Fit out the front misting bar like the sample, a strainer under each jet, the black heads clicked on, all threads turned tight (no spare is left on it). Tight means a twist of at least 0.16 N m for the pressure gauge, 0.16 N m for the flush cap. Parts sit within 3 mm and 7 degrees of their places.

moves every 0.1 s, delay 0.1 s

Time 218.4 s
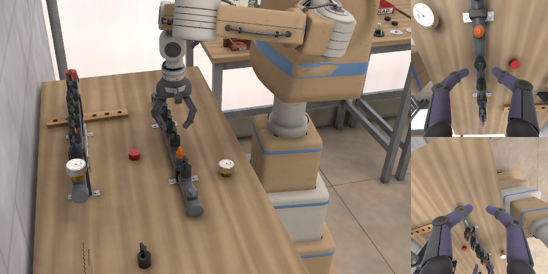C535 R488664634501600500599499486024t500479646i500520647e498575682 L483680537500600500403500477055t500537646i500466647e500587491

L499482475500498500500t500501500e508485480
L496487456500497500500
L494493443500496500500
L493497437500495500500
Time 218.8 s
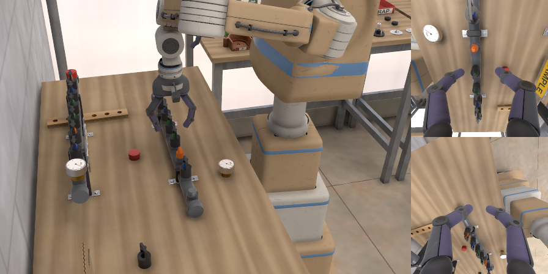C535 R488664634500600500599499486024t500479646i500520647e498575682 L481674521500600500404500473059t500538646i500463647e505583478

L493499436500495500500
L494499437500496500500
L494499437499496500500
L493499437499495500500e520500475
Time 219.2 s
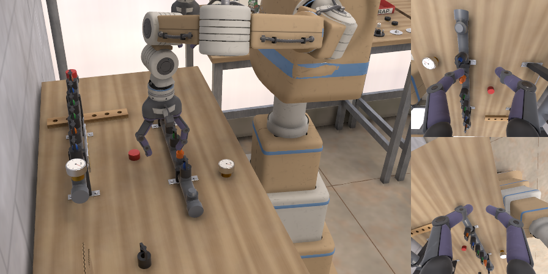C535 R488664633500600500599500486024t500479646i500520647e498575682 L478674493500600501406500466059t500538646i500463647e515584460

L493499436499495500500e518500480
L494499438499496501500e515502484
L493498438499495501500e511504488
L493499438499495500500e505504494
